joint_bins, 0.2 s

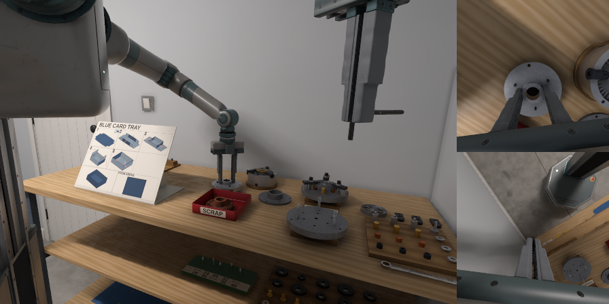R joints 115 71 -104 132 -78 92 -123, 427 -357 371, 0 0 -100, -6 100 0, 4. L joints 75 56 -109 101 74 -61 -43, 537 375 39, -1 0 -100, 100 -5 -1, 44. Torso joints 897. Base. Camera 167 -599 390, 35 91 -21, 93 -36 1

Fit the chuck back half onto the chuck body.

128 128 128 128 128 128 128 0 136 132 132 135 133 118 133 67 128 128 128 128
